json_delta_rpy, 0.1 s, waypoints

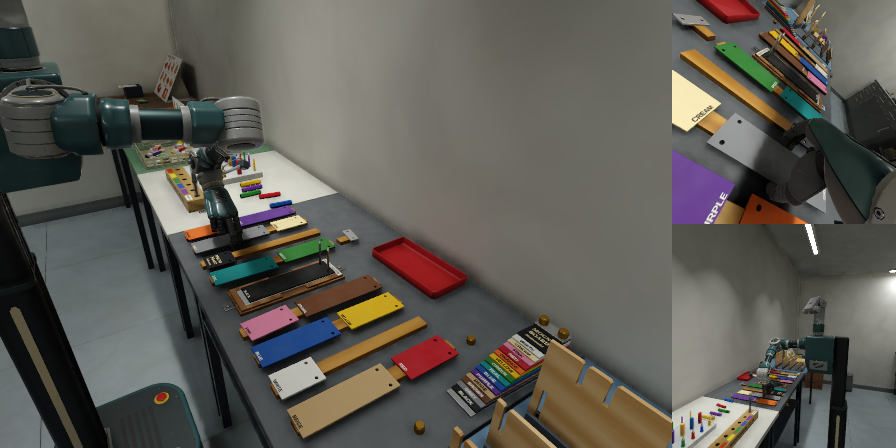R 402 -30 21, 0 -1 -100, -2 -100 1, 57, tips 15 11 125, 24 83 126, 6 82 126, -9 41 65, -21 39 59. Base. Camera 119 -1028 598, 47 75 -47, 85 -53 0

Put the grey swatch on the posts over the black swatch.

{"arm": {"position": {"x": -0.1, "y": -0.2, "z": 0.8}, "rotation": {"roll": -0.4, "pitch": -0.1, "yaw": 0.5}, "grip": 0.55, "thumb": {"thumb_x": 0.0, "thumb_y": 2.4, "thumb_z": 0.0}, "index": {"index_x": 0.0, "index_y": -1.3, "index_z": 0.0}, "middle": {"middle_x": 0.0, "middle_y": -0.3, "middle_z": -0.1}, "ring": {"ring_x": 0.0, "ring_y": 0.0, "ring_z": -1.6}, "little": {"little_x": 0.1, "little_y": 0.0, "little_z": -1.7}}, "base": {"forward": -0.1, "left": 0.5, "turn_left": 0.0}}
